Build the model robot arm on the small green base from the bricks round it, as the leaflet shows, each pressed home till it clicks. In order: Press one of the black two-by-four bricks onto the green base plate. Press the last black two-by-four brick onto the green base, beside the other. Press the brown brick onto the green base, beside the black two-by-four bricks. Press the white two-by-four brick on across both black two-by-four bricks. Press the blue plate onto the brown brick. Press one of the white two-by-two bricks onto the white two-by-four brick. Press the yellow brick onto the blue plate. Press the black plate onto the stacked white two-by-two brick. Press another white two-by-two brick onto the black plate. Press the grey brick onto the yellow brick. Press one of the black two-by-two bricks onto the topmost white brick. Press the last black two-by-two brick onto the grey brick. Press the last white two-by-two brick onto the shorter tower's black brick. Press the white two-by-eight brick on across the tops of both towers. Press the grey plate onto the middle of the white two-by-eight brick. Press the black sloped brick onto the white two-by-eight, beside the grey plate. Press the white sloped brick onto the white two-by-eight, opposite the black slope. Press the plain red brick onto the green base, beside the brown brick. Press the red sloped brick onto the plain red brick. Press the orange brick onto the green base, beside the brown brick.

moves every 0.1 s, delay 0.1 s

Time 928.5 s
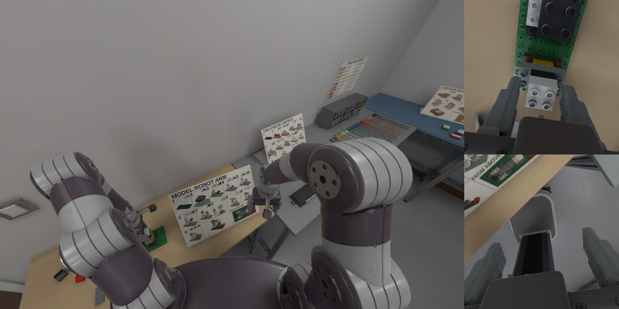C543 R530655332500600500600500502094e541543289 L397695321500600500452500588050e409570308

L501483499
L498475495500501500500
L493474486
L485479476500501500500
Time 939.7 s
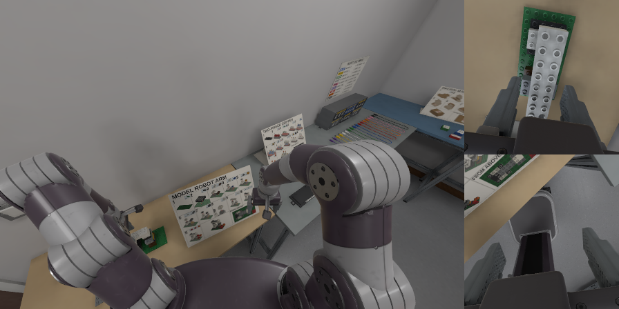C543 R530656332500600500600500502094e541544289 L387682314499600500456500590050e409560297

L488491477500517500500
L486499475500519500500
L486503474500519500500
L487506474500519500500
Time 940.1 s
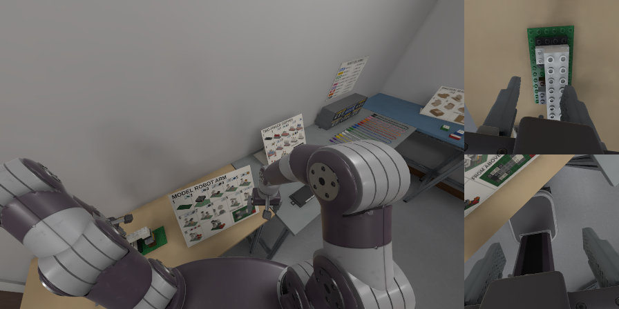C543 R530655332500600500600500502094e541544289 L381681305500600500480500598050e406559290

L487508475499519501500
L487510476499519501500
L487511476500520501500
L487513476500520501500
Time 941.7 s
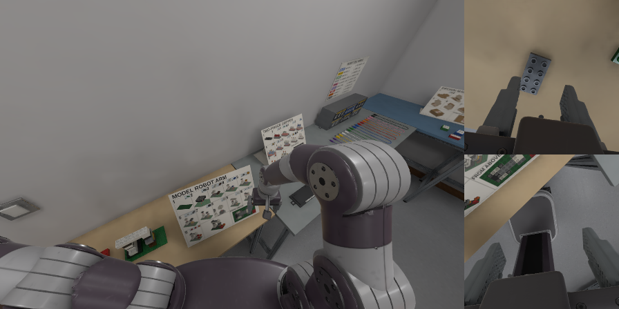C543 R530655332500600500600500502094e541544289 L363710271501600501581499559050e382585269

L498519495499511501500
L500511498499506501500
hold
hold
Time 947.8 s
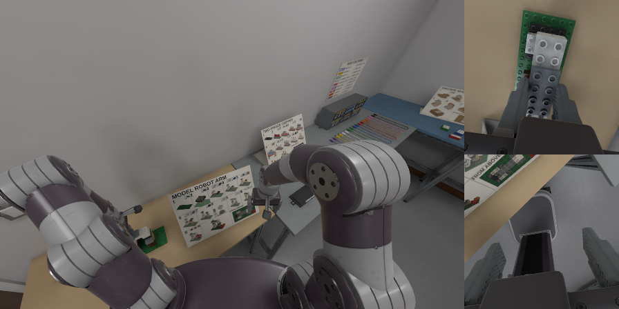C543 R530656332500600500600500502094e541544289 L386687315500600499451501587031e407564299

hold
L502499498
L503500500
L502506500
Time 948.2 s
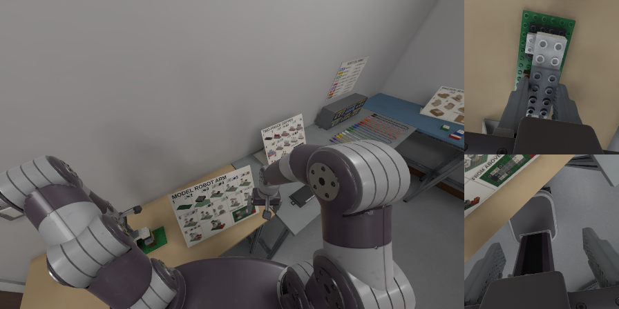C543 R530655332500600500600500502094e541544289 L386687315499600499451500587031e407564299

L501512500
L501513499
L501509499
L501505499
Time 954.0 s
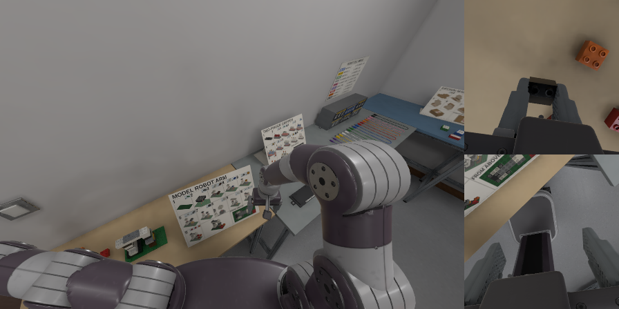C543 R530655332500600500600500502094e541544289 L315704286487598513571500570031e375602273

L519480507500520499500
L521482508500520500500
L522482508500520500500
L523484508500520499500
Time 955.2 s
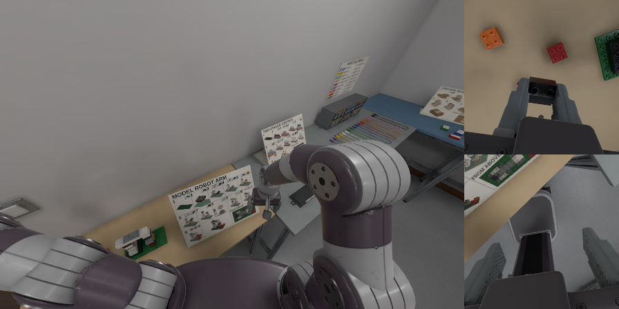C543 R530655332500600500600500502094e541544289 L342686297501598518600501491031e387576277

L525490508500519499500
L525491508500520499500
L525491508500520500500
L526492508500519500500
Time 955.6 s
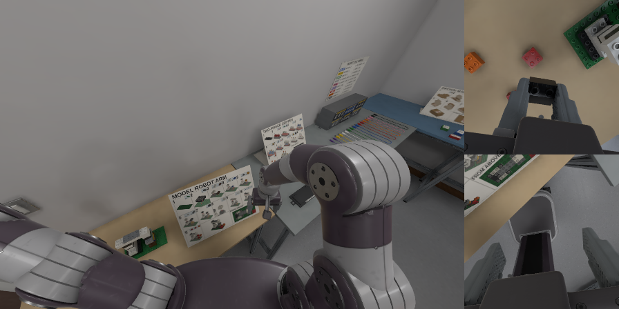C543 R530655332500600500600500502094e541544289 L352683301506598517593501463031e391571280

L527492508500519500500
L526493508500520500500
L526493508500520500500
L526494508500519499500
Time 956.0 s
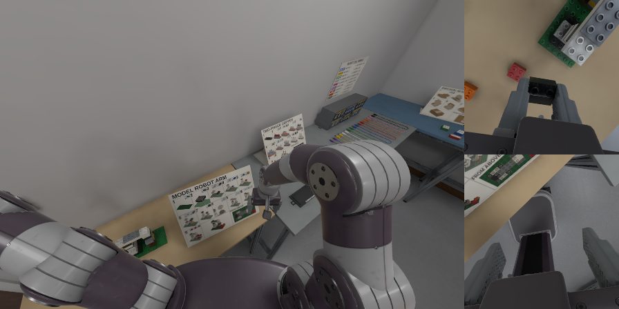C543 R530655332500600500600500502094e541544289 L363680305510599514578501438031e396567283

L526495508500519499500
L526498508500519500500
L525500508500519500500
L518504505500516500500
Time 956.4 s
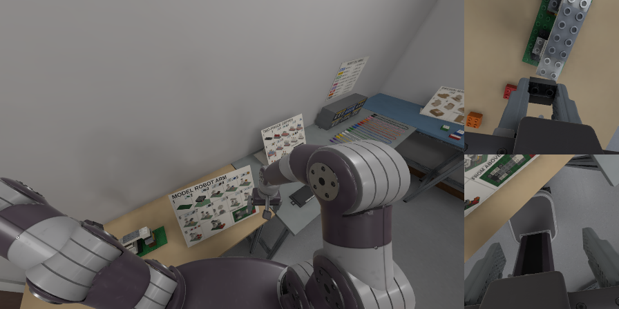C543 R530655332500600500600500502094e541544289 L372679308513599511561501421031e400565286

L509508502500511499500
L503508500500506499500
L501505500
hold
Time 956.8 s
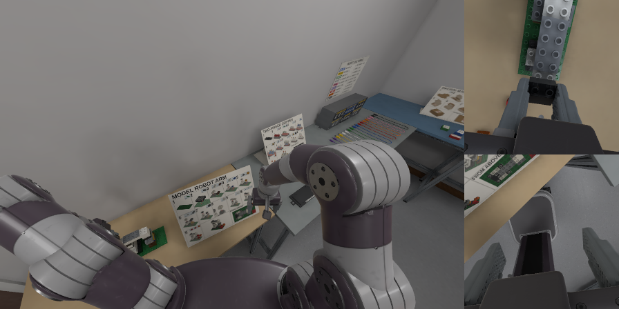C543 R530655332500600500600500502094e541544289 L375683309516598508549500413031e400566288

hold
hold
L501499499
hold
L501499498
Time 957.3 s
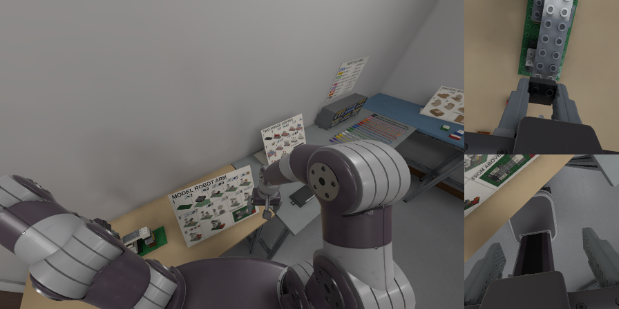C543 R530655332500600500600500502094e541544289 L375683309515598508549500413031e400566288

hold
L501499499
hold
hold
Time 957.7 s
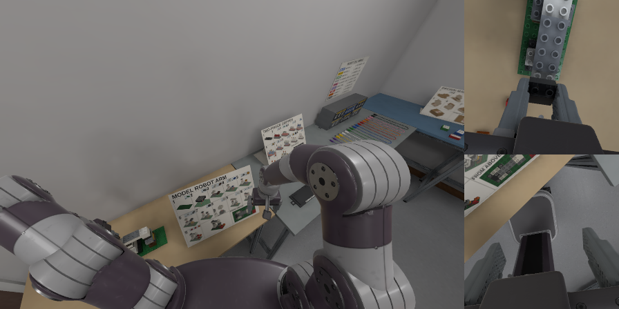C543 R530655332500600500600500502094e541544289 L375683309515598508549500413031e400566288

L504500500
L506501500
L505502500
L503503500
L503503500
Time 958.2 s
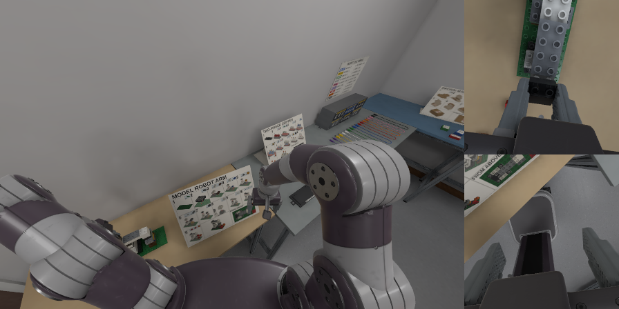C543 R530655332500600500600500502094e541544289 L376684309515598508549500413031e400567289

L503502500
L502500501
hold
L501500499
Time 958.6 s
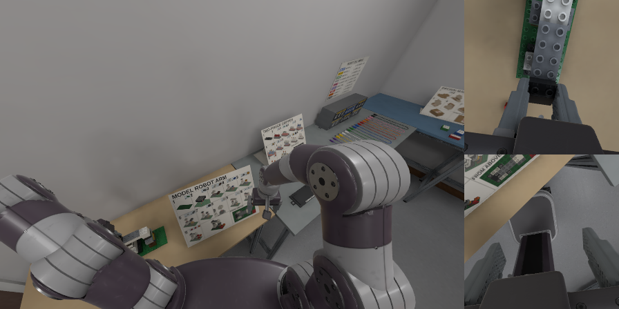C543 R530655332500600500600500502094e541544289 L377685310515598508549500413031e400567289

L502500497
L501500498
L500500500
L500505500
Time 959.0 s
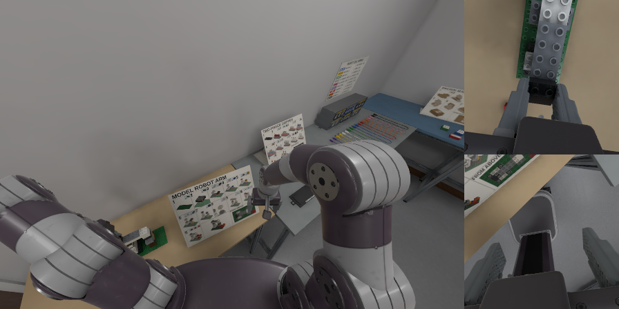C543 R530656332500600500600500502094e541544289 L377685309516598509549500413031e400567289

L500509499
L501509499
L501507499
L501504499
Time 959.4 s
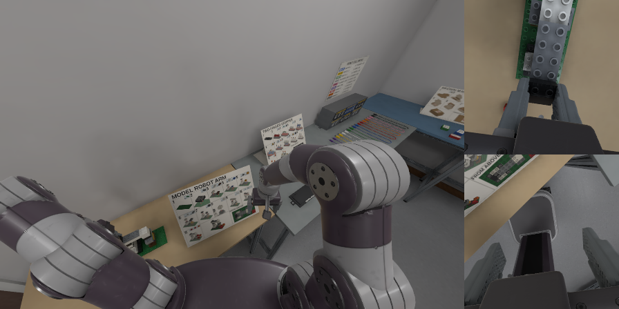C543 R530656332500600500600500502094e540544289 L376686310516598509549500413031e398569290

L501501499
L500500499
hold
hold
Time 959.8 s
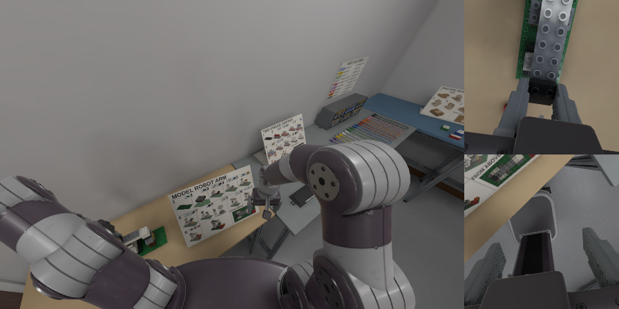C543 R530655332500600500600500502094e541544289 L377685309516598509549500413031e399568289

L501500499500500501519
hold
hold
hold
hold
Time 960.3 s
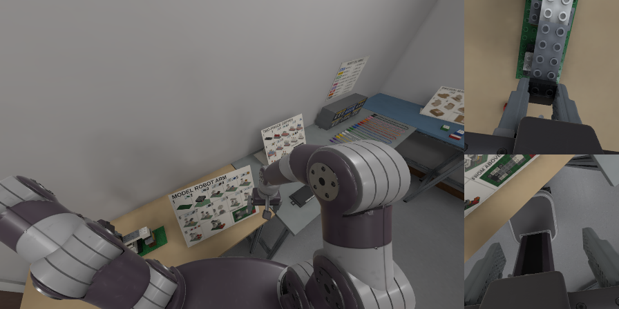C543 R530655332500600500600500502094e541544289 L377686309516598509549500413045e399568289

hold
L501497499
L501489499
L501478501
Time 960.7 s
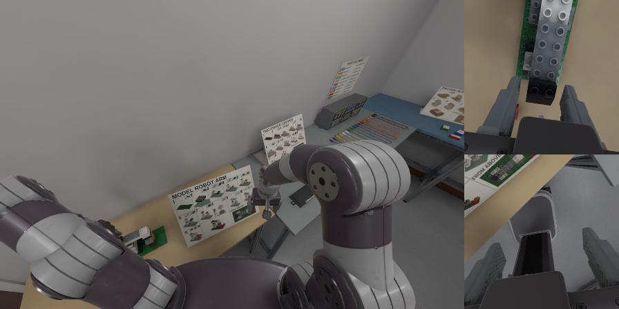C543 R530655332500600500600500502094e541544289 L377684309515598509549500413050e400567289

L503469509500498500500
L507464518499494500500
L514468529499490501500
L521475537499488501500
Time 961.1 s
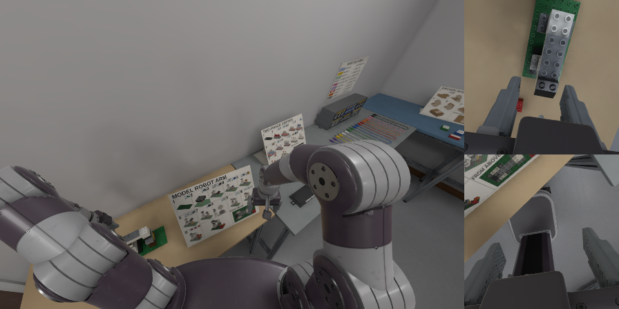C543 R530655332500600500600500502094e541544289 L379671317513599509556500417050e409559290

L527483542499486501500
L530488543499486501500
L531493543500486501500
L532497543500486501500
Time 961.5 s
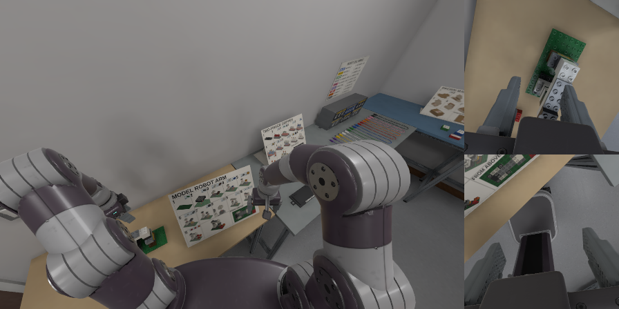C543 R530655332500600500600500502094e541544289 L390666335509599509571500430050e418556297

L533501541499486500500
L534503541499486500500
L534506541499486501500
L535508541500485501500
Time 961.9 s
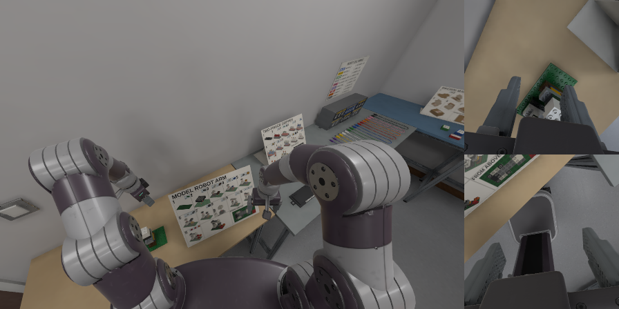C543 R530655332500600500600500502094e541544289 L404667352505600508584500446050e426558307

L535511539500486500500
L535513538499486500500
L535517537499486500500
L535520537499486500500
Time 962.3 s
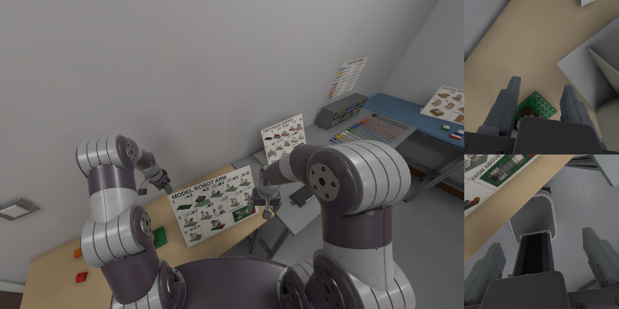C543 R530655332500600500600500502094e541544289 L418673369503600507593500464050e433565319

L534523534499486500500
L534526532499486500500
L533530529499486500500
L532535526499486500500
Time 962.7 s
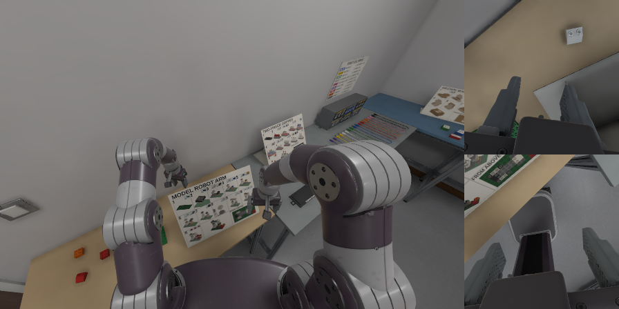C543 R530655331500600500600500502094e541544288 L431684382501600504599500484050e440578330

L529540521499486500500
L527543516499486500500
L522543509500486500500
L517541504500486500500
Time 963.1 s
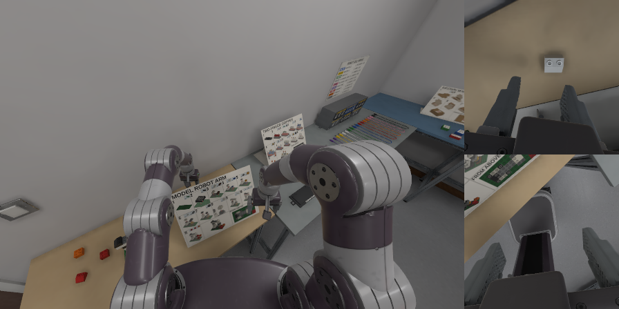C543 R530656331500600500600500502094e541544288 L442701389500600501600500504050e446595338

L511534500500488500500
L507525498500492499500
L503513498500496499500
L501504498
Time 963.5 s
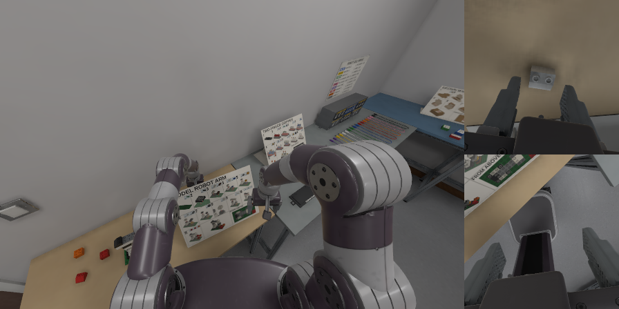C543 R530656331500600500600500502094e541544288 L445712390500600500599500517050e448604340

hold
hold
L500504500
L499509500
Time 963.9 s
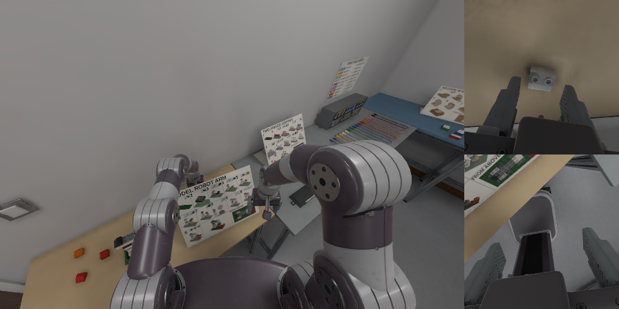C543 R530656331500600500600500502094e541544288 L445713390500600500599500517050e448605341

L499512500
L500511500
L501507499
L500502499
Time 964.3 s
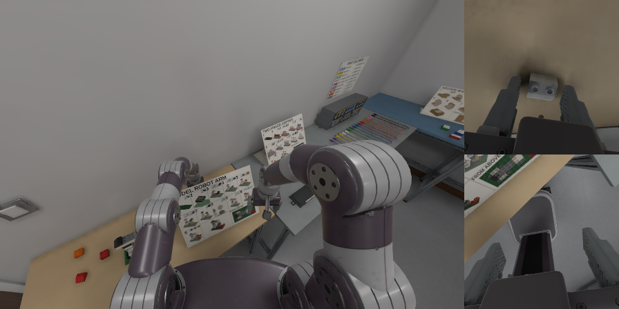C543 R530656331500600500600500502094e541544288 L445718390500600500599500517050e448609341

L500500499
hold
L500499499500500500473
hold
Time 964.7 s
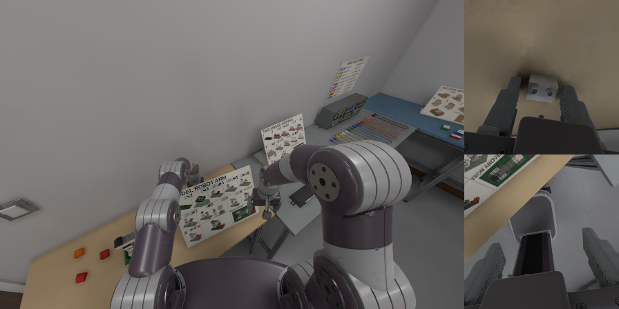C543 R530656331500600500600500502094e541544288 L445718390500600500599500517032e448610341

hold
hold
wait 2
L499490500
L496481501
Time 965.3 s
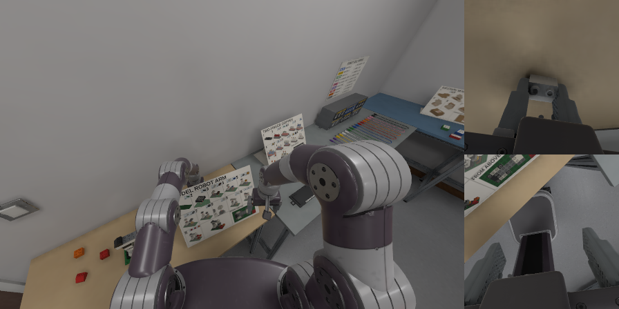C543 R530656331500600500600500502094e541544288 L445717390500600500599500517031e448608341

L489474500500496500500
L483472498500492500500
L479472494500487500500
L478474490499483500500
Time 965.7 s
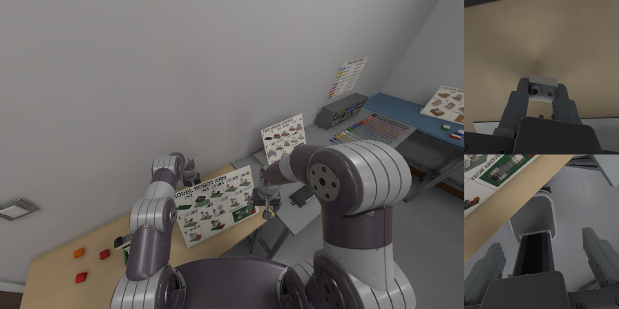C543 R530656331500600500600500502094e541544288 L438706389500600501596499527031e444599339

L477476487499482500500
L477478485499482500500
L476480482500481500500
L476481481500481501500
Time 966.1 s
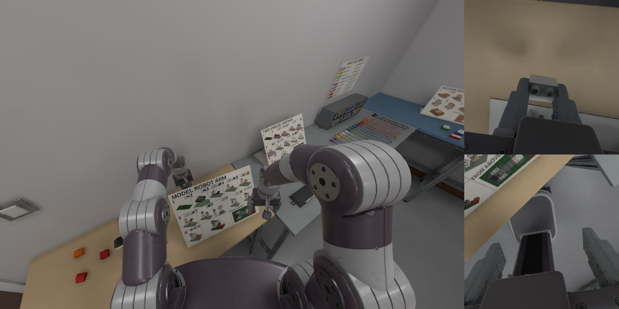C543 R530656331500600500600500502094e541544288 L429697384500600501585499552031e438589335

L476482480499481501500
L476483478499481500500
L477484477499481500500
L478485476499481500500
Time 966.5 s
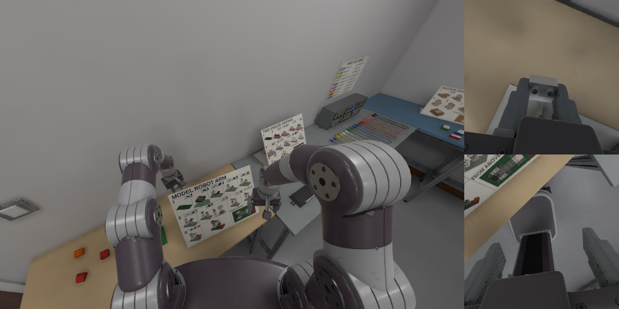C543 R530656331500600500600500502094e541544288 L418690375500600501568499573031e432580329

L478486476499482500500
L478487475500482500500
L479487474500481500500
L479488474499481500500
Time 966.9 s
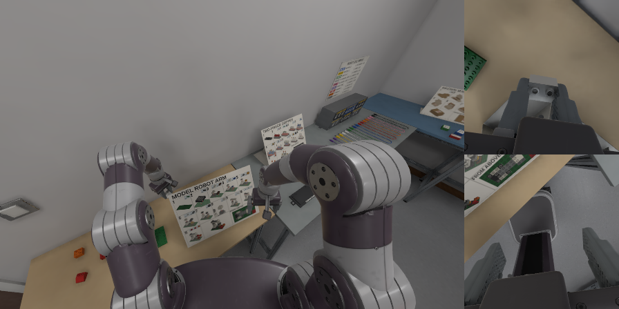C543 R530656331500600500600500502094e541544288 L409684365500600501545499589031e427573322

L480489473499482500500
L480489472499482500500
L481490471499481501500
L482491470499481501500
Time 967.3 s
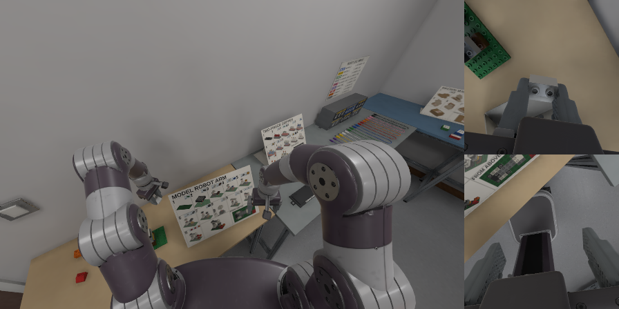C543 R530656331500600500600500502094e541544289 L401680353500600500520500598031e423568315

L484492470500482500500
L486493469500482500500
L488495467500482500500
L490496466499481501500
